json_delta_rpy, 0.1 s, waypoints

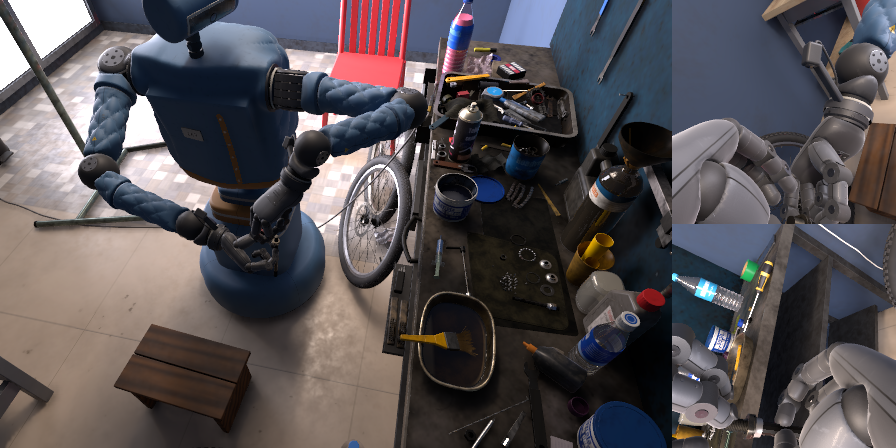R 504 311 85, -42 90 4, 81 40 -44, 0, tips 18 36 108, 24 52 109, 6 45 63, -14 43 56. L 502 305 153, -1 -1 -100, -74 67 0, 28, tips 16 -25 123, 26 -69 125, 6 -69 124, -13 -40 66. Camera 1057 563 876, -63 -13 -76, -20 98 0

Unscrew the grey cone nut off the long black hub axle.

{"right": {"position": {"x": -0.1, "y": 0.0, "z": 0.0}, "rotation": {"roll": -0.2, "pitch": 0.0, "yaw": -0.1}, "thumb": {"thumb_x": 5.1, "thumb_y": 14.1, "thumb_z": -5.1}, "index": {"index_x": -1.0, "index_y": -19.7, "index_z": -19.0}, "middle": {"middle_x": 0.0, "middle_y": -0.9, "middle_z": -0.1}, "ring": {"ring_x": 0.2, "ring_y": -0.9, "ring_z": -0.1}}, "left": {"position": {"x": 0.9, "y": 1.6, "z": -0.9}, "rotation": {"roll": 0.2, "pitch": -0.2, "yaw": -30.1}, "thumb": {"thumb_x": 0.1, "thumb_y": 0.1, "thumb_z": 0.0}, "index": {"index_x": -0.2, "index_y": 0.2, "index_z": -0.8}, "middle": {"middle_x": 0.0, "middle_y": -0.1, "middle_z": 0.0}, "ring": {"ring_x": -0.2, "ring_y": 0.0, "ring_z": 0.1}}}
